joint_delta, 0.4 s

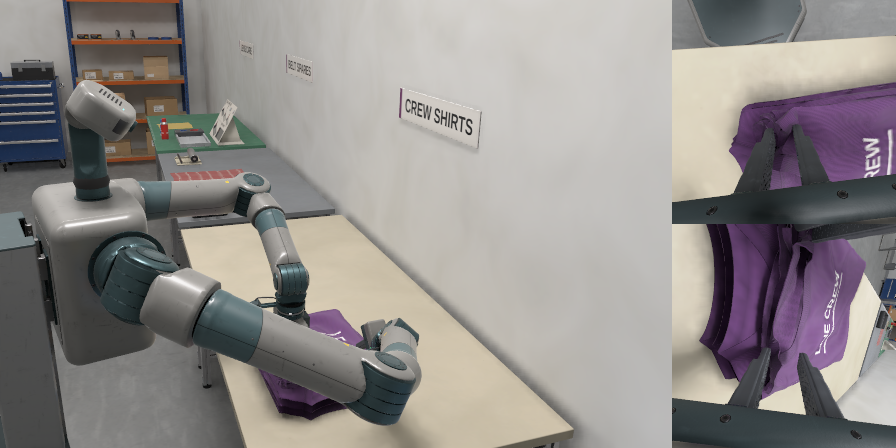R joints 64 41 -87 92 -72 37 -142, 636 -66 899, 11 76 -64, 9 64 77, 39. L joints 87 10 -112 110 -101 75 -86, 466 -9 888, 1 8 -100, 15 99 8, 26. Torso joints 789. Base. Camera -146 -1222 1750, 49 81 -33, 86 -52 1

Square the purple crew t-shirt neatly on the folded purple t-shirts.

R497500501498503500495493 L498498500497499501499494 B500500500
